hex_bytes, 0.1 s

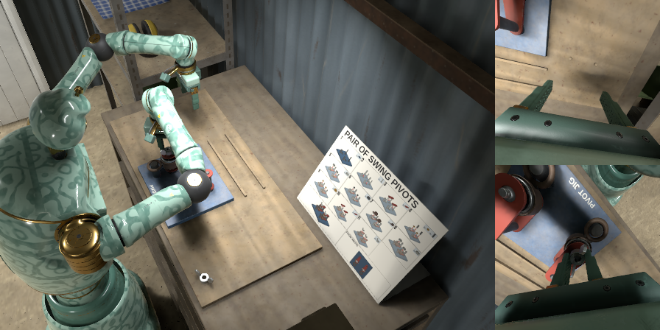R -268 1103 1031, 0 100 -1, -100 0 8, 25. L -212 1076 1254, 0 100 0, -47 0 88, 90. Base. Camera 1233, -1 75 66, 100 1 0

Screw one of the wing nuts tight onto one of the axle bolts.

8087FF7FF7FB7F48076828008008008008008002F3800800800
